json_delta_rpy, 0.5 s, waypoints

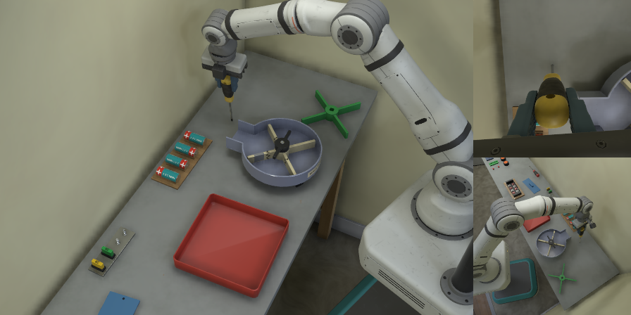R 697 119 170, 8 -17 -98, -92 -40 0, 31. Base. Camera -208 954 1268, 48 -46 -75, -69 -72 0

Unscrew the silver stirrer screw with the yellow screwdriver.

{"arm": {"position": {"x": -11.4, "y": 0.4, "z": 107.8}, "rotation": {"roll": 8.1, "pitch": 3.7, "yaw": -2.1}, "grip": 0.00}, "base": {"forward": -0.1, "left": 0.0, "turn_left": 0.0}}
